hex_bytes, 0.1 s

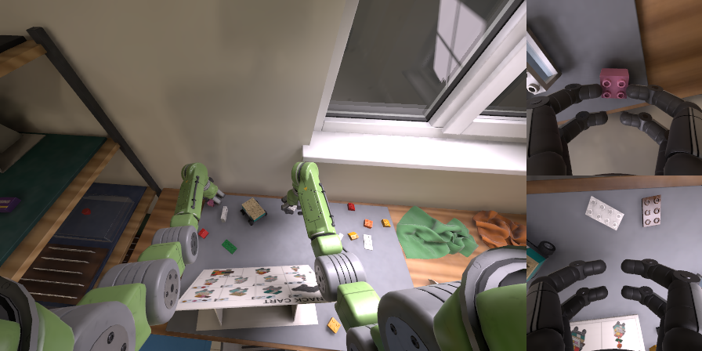R 138 765 406, 0 100 0, 99 0 -10, 16, tips 18 -16 131, 18 16 131, -18 16 131, -18 -16 131. L -241 838 509, 7 98 16, -91 0 42, 25, tips 19 20 131, 18 -21 130, -18 -15 129, -18 15 129. Base. Camera 875, 0 79 61, 100 0 0

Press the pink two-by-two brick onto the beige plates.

800800800800800800DFB8008008008008008008008008008008008007F08017B1800800800EA78007F37F480080D7F38008067F28007FA7F2800800800
